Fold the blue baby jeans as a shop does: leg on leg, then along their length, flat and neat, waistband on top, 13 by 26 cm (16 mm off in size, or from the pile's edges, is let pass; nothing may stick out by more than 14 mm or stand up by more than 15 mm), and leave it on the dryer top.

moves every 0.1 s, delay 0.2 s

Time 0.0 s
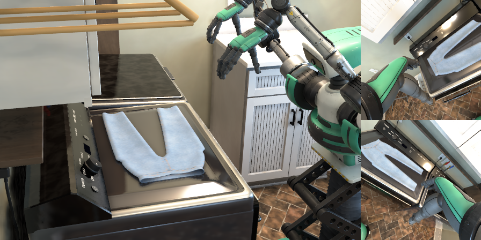C525 R545617681500600500404500474096t515488623i521606624m504606625r487607622l472604602e593629743 L546613573500600500596500528096t515512623i521394624m504394625r487393622l472396602e627616544

hold
B502499500
B507496500
B515492500
R497501501 L497501501 B523488500
B529484500
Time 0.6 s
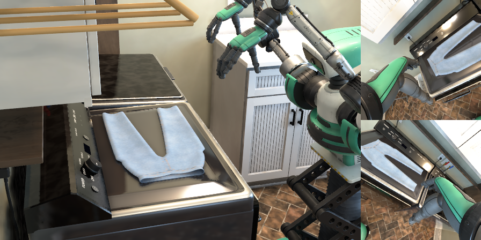C525 R544617681499600500404499474096t515488623i521606624m504606625r487607622l472604602e591629743 L545613573500600500596500528096t515512623i521394624m504394625r487393622l472396602e626616544

B534481500
B537480500
B539479499
B538479499
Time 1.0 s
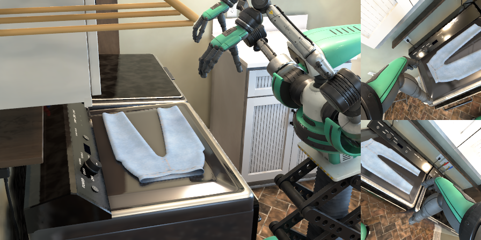C525 R530618685500600500404500474096t515488623i521606624m504606625r487607622l472604602e579629746 L530613576500600500596500528096t515512623i521394624m504394625r487393622l472396602e614616547

B536480500
B533482500
B528485500
B522488500
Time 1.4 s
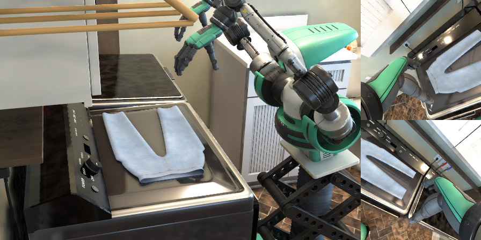C525 R511618689500600500404500474096t515488623i521606624m504606625r487607622l472604602e559629750 L511613581500600500596500528096t515512623i521394624m504394625r487393622l472396602e593616552

B514493500
hold
hold
hold
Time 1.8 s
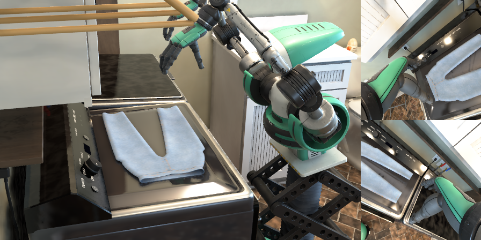C525 R503618691500600500404500474096t515488623i521606624m504606625r487607622l472604602e552629752 L503613583500600500596500528096t515512623i521394624m504394625r487393622l472396602e585616553

R491503494t500505501i500495501m500495500r500495500l500497502e491502495 L496505496t500495501i500505501m500505500r500505500l500503502 B501500500
R476509488t500510501i500490501m500489500r500489500l500492504e485503491 L486512494t500490501i500510501m500511500r500511500l500508504
R465515482t500511501i500488501m500488500r500488500l500491504e484502488 L479519491t500489501i500512501m500512500r500512500l500509504
R464516480t500513500i500488500m500488500r500488500l501492504 L479520489t500487500i500512500m500512500r500512500l501508504
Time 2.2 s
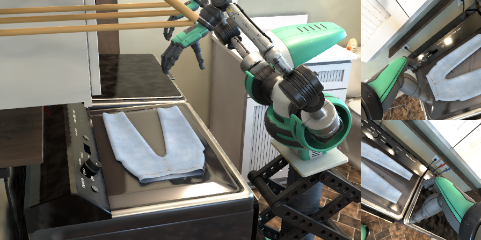C525 R502618689499600500403499474096t515491624i521602625m504603625r488603622l472603603e551629751 L504614581500600500596500528096t515509624i521398625m504397625r488396622l472397603e586616553

R465515479t500512500i500489500m500488500r500488500l501494503 L481520488t500488500i500511500m500512500r500512500l501506503
R464515478t500512500i500489500m500488500r500488500l500491502 L481519489t500488500i500511500m500512500r500512500l500509502
R461519478t500513500i500489500m500488500r500488500l500490502 L479523488t500487500i500511500m500512500r500512500l500510502
R459522478t500512500i500489500m500488500r500488500l500489500 L477526488t500488500i500511500m500512500r500512500l500511500
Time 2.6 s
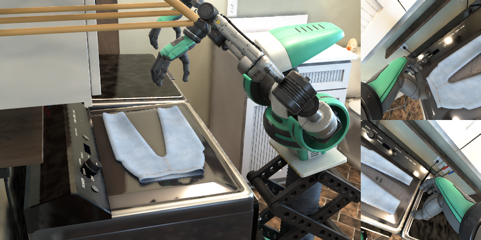C525 R487624681500600500404500474065t515507624i521586626m504587625r488587622l473592608e544629746 L495622577500600500596500528065t515493624i521414626m504413625r488413622l473408608e582620551

R459523477t500510500i500489500m500489500r500489500 L476527487t500490500i500511500m500511500r500511500
R460523477t500503500i500494500m500495500r500495500e485500479 L477527487t500497500i500506500m500505500r500505500l499503498
R461524478t500502500i500496500m500496500r500497500l499494499 L479528488t500498500i500504500m500503500r500503500l499506499
R462525479t500499500m500499500 L480529488t500501500e494510497
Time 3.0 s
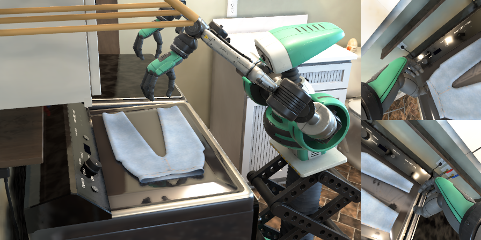C525 R471633671501600500404501474037t515520624i521573626m504573625r488573622l473578609e537630737 L486633572501600500596500528037t515480624i521427626m504427625r488427622l473422609e578625550

R464527479t500506499i500495499m500497499 L480530489t500494499i500505499m500503499
R465528480499499501500t500502500i500500499m500499500 L480529490t500498500i500501500m500501500
R468528482t500505500i500498500m500498500 L482529491t500495499i500502499m500501499
R471528484t500500501i500502500m500501500 L484529491t500500501i500498500m500499500
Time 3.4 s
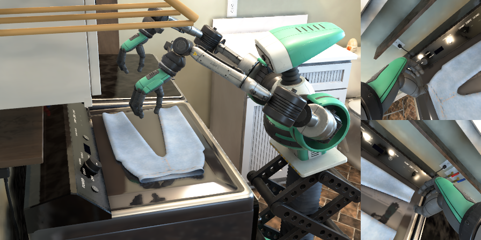C525 R456643662500600500404501474031t515523624i521568625m504570625r488571622l472573609e531631728 L478645567500600500596500528031t515477624i521432625m504430625r488429622l472427609e575629549

R474527485m500501500 L485529491
R476528486t500499500i500502500 L486529492
R478528488 L488528493t500501500
R481528490 L490528494e498509497
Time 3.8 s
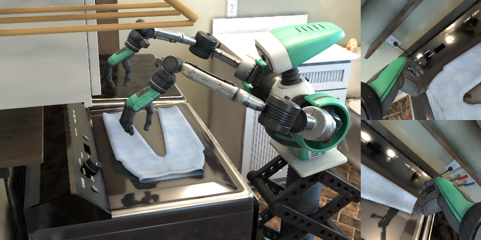C525 R444655656500600500404500473031t515524625i521570625m504570625r488571622l472573609e525635719 L471657563500600500596500528031t515476625i521430625m504429625r488429622l472427609e572635548

R485527491 L491526495
R488526493 L492525496
R489525494 L494524497501500501500
R491525495 L495522497
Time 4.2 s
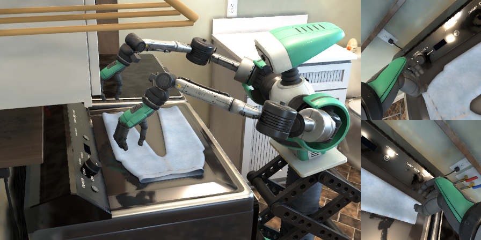C525 R437667651500600500404500473032t515524625i521570625m504570625r488571622l472573609e522640713 L467668561500600500596500528032t515477625i521430625m504429625r488429622l472427609e571639547

R494523496 L496520497
R495521497 L497518498
R497518499 L498517499
R498516498 L499513499
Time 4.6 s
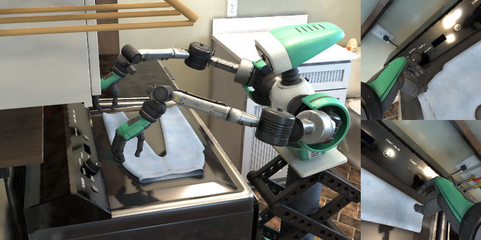C525 R433676649500600500404500473032t515524625i521570625m504570625r488571622l472573609e520644711 L464677559500600500596500528032t515477625i521430625m504429625r488429622l472427609e570644545

R499509499 L500508499
hold
hold
hold
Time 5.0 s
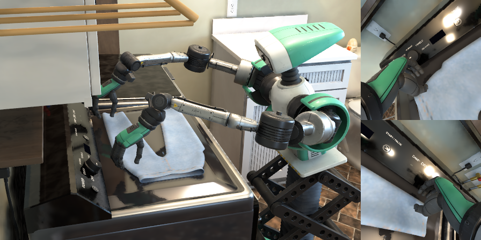C525 R432682649500600500404500473032t515524625i521570625m504570625r488571622l472573609e519647711 L464682559500600500596500528032t515477625i521430625m504429625r488429622l472427609e570646545

hold
hold
R501499501
hold
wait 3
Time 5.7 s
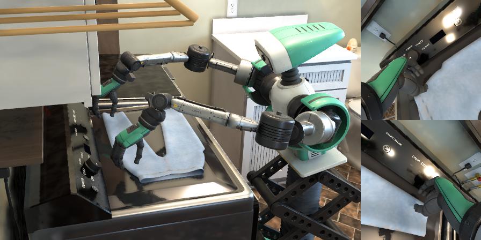C525 R432682649500600500404500473032t515524625i521570625m504570625r488571622l472573609e519647711 L464682559499600500596500528032t515477625i521430625m504429625r488429622l472427609e570646544

R500503500 L500503501
R500507500 L500507501499501499500
R501511500 L500510500
R501510500 L500510500
R500509500 L501510500
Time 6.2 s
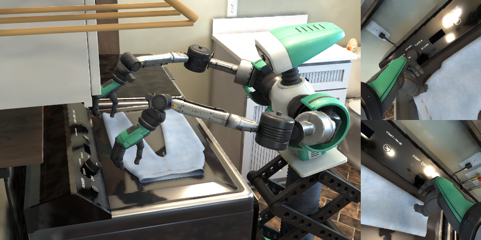C525 R432683649500600500404500473032t515524625i521570625m504570625r488571622l472573609e519648711 L464683559500600500596500527032t515477625i521430625m504429625r488429622l472427609e569647545

R500508500 L501508500
R500507500 L501507500
R501506501 L500505500
R501505501 L500504500
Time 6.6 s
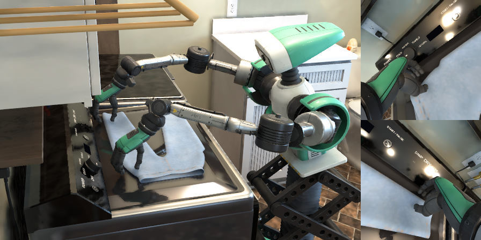C525 R432687649500600500404500473032t515524625i521570625m504570625r488571622l472573609e519649712 L464687559500600499596500527032t515477625i521430625m504429625r488429622l472427609e569648544

Rt500499500 L500503500
R499504500 L500504500
L499504500
Rt500498500 L499505500
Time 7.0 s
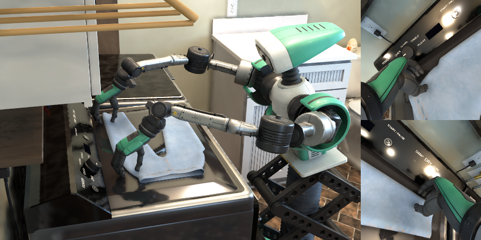C525 R432688649499600500404499473030t515525624i521570625m504570625r488571622l472573609e519649713 L464689559500600500596500527032t515477625i521430625m504429625r488429622l472427609e570649544

Rt500498500
Rt500497501 L499504500
R499503500
hold
Rt500497501
Rt500496501
hold
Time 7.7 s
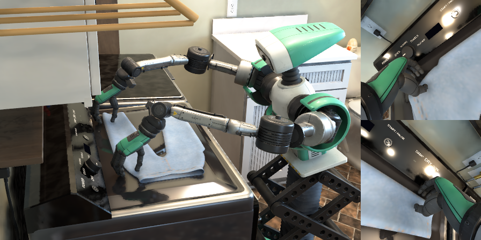C525 R432688649500600500404500473031t515524625i521570625m504570625r488571622l472573609e519650712 L464689559500600500596500527032t515477624i521430625m504429625r488429622l472427609e569649544

hold
R500504500501499498500t500504500i500496500m500495500r500495500l500495500 L500504499500500499500t500495500i500504500m500504500r500505500l500505500
R500505500502499495500t500505500 L500504500501500496500
R501505500502500494500t500505500i500496500m500495500r500495500l501495500 L501505500502500495500t500495500i500504500m500504500r500505500l500505500
R501504500502500495500t500505500i500496500m500495500r500495500l501495500 L501505500502500495500t500495500i500504500m500504500r500505500l500505500
R501504501501500497500t500505500i500496500m500495500r500495500l500495500 L501504500501500496500t501495500i500504500m500504500r500505500l500505500
R502505501t500505500i500495500m500495500r500494500l500495500 L502505501t500495499i500504500m500504500r500505500l501505500
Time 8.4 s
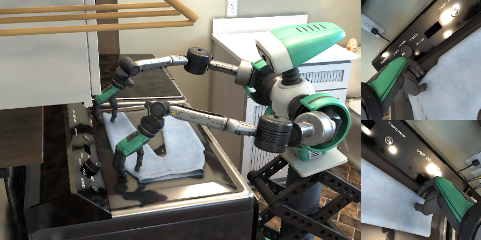C525 R433688649505600501404505472023t515528625i521567625m504566625r488566622l472568609e518650709 L465689560504600501596495527024t514473625i521434625m504433625r488434622l472432609e568649545

R503504501t500505500i500495500m500495500r500494500l500495500 L503505501t500494499i500504500m500504500r500505500l501505500
R504504501t500506500i500495500m500495500r500494500l500495500 L504504501t500495500i500504500m500504500r500505500l500505500
R503504501t500506500i500495500m500495500r500494500l500495500 L504504500i500504500m500504500r500505500l500505500
R503504501t500506500i500495500m500495500r500494500l500495500 L503504500t500496500i500505500m500504500r500505500l500505500
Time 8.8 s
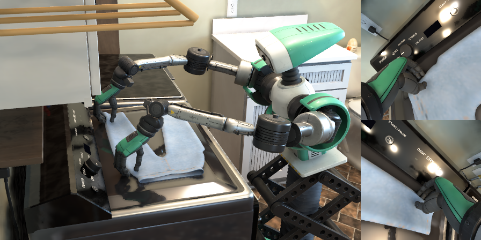C525 R434688649507600502404507472013t515533625i521563625m504560625r488559622l472561609e518649709 L465689560507600502596493527015t515468624i521437625m504438625r488440622l473439609e568649545

R502504501t500506500i500495500m500495500r500494500l500495500 L503504500t500495500i500505500m500504500r500505500l500505500
R502504501t500507500i500494500m500494500r500494500l500495500 L502505500t500495500i500506500m500504500r500506500l500505500
Rt500508499i500493499m500494499r500495499l500495500 Lt500495500i500507500m500505500r500506500l500505500
Rt500506499i500492499m500493499l501495500 L501505500t500494499i500508499m500505500r500505500l500505500
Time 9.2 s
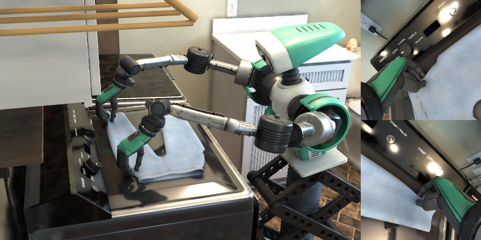C525 R435688650507600502404507472003t515538625i521558626m504554626r487552622l472555609e519649711 L467689560507600502596493527007t515464625i521441626m504443625r488446622l472445609e569649544

Rt500503499 Lt500493499i500509498m500505500
Rt501517494i499491497m501494497 Lt500493500i500509498m500505500
Rt502532487i498484493m501491495 L500504500t500497500i499505499m500506500
Rt504542479i498480490m501489493 Lt501485494i498511496m500505497
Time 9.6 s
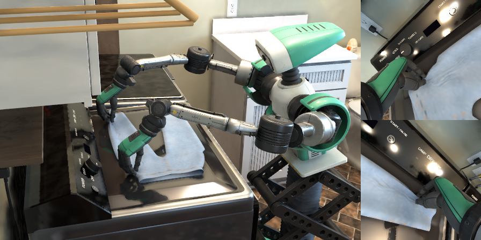C525 R435688650507600502404507472000t516539626i522554627m504551627r487547621l473549609e519649711 L467689560507600502596493527000t515460625i522445627m504448626r487452622l472451609e569649544

R499504500 Lt503469487i497520492m501511495
Lt506458479i497525488m501513493
Lt505459480
Ri499478490 Lt506464481i496523489
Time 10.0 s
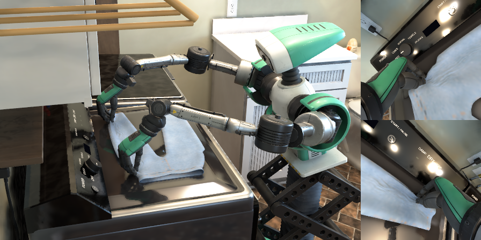C525 R436688650507600502404507472000t515542626i520554626m502549626r487547621l473548609e519649711 L467689560507600502596492527000t514459625i521447626m504450626r488453622l472451609e569649544

hold
hold
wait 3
R499501501 L500502499499499501500
R500498501500500501500 L501499499
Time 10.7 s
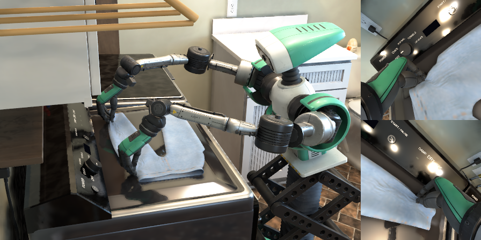C525 R436688650507600502404507472000t515542625i520555626m502549626r487547621l473548609e519649711 L467689560507600502596492527000t515452624i523449626m507451626r488453622l472451609e569649544

R502494501500500502500 L502496500499499502500
R504490502499500503500 L503492501500500503500
R506487502499500503500 L505489501499500503500
R507486502499500503500 L506489501499500503500
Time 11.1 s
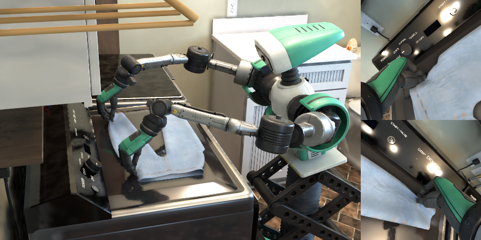C525 R436686650505600502404506472000t515542625i520555626m502549625r487547621l473548609e519649712 L467688560505600501596495528000t515452624i523449626m507451626r488453622l472451609e570649543

R508486502499500502500 L507489502
R508487502499500502500 L507490502500500502500
R510486503500500502500 L508489502499500503500
R511486503500500503500 L509489503499500503500
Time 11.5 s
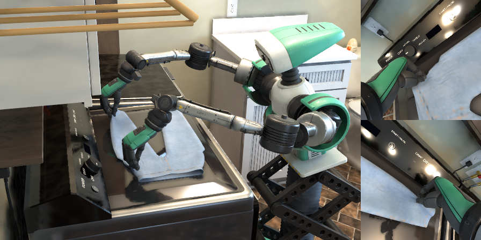C525 R438681651502600500404502472000t515542625i520555626m502549625r487547621l473548609e520647717 L470684561502600500596498528000t515452624i523449626m507451626r488453622l472451609e573647541

R512486503499500503500 L511488503499500503500t500505501i498500500m497499499r500496500l500496500
R513485503 L511488503
R514486504499500502500 L511488503500500502500
R514486504499500502500 L511489503500500503500t501503500i500502500m499499500
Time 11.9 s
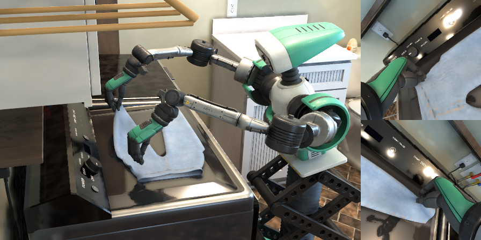C525 R443675652497600499404497472000t515542625i520555626m502549625r487547621l473548609e522644721 L473679562497600499596503528000t514453624i522448626m505450626r488451622l472450609e576646539

R514487505499500503500 L512490503499500503500t501502499e511495494
R515487504 L513490503499500503500e512494494
R516488504500500502500 L513490504t501500500
R515489504500500502500 L512492503499500502500t501499499m500501499
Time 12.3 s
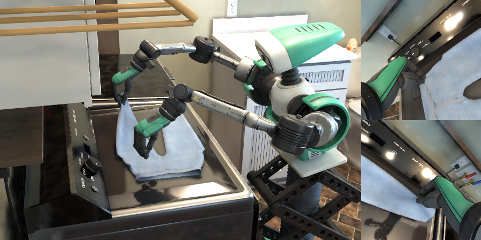C525 R449669654493600498404493473000t515542625i520555626m502549625r487547621l473548609e525642728 L478674563493600498596508528000t513457623i522449626m503449626r488449622l472448609e582644536

R510493503 L508495502
hold
Lt502497499i500501499m501501499
hold
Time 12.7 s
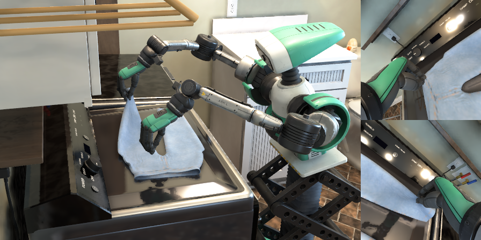C525 R453666655491600498404491473000t515543625i520555626m502549625r487547621l473548609e527641731 L481672564491600497596510528000t513457623i522450626m503449626r488449622l472447609e584643534

hold
Li500499500
L500499500t501498499i501496501m500501500l500499500
R500500500499500501500 L497500498501500499500t501504501i502490503m500495501r500495500l499494501
L494501497t501516501i502482502m500489501r500489500l499485501
